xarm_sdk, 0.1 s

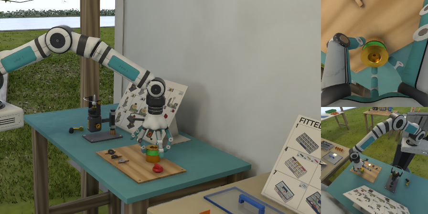R 497 -519 52, 0 1 -100, 97 -24 0, 74, tips 0 -45 146, 113 -36 129, 27 37 147, -26 36 147, -113 -36 129. Camera -685 -1595 655, 72 64 -26, 67 -74 4
arm.set_servo_cartesian([496.8, -518.5, 52.3, -179.9, -0.3, 75.9])
arm.set_gripper_position(396)
arm.move_thumb(0.0, -44.5, 146.3)
arm.move_index(112.6, -36.4, 129.1)
arm.move_middle(26.6, 36.5, 146.8)
arm.move_ring(-26.4, 36.3, 146.7)
arm.move_little(-112.6, -36.4, 129.0)

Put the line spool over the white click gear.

arm.set_servo_cartesian([496.8, -518.7, 52.5, -179.9, -0.3, 75.9])
arm.set_gripper_position(350)
arm.move_thumb(0.0, -38.5, 140.3)
arm.move_index(112.7, -36.4, 129.0)
arm.move_middle(23.6, 32.5, 141.8)
arm.move_ring(-23.4, 32.3, 141.7)
arm.move_little(-112.8, -36.4, 128.9)
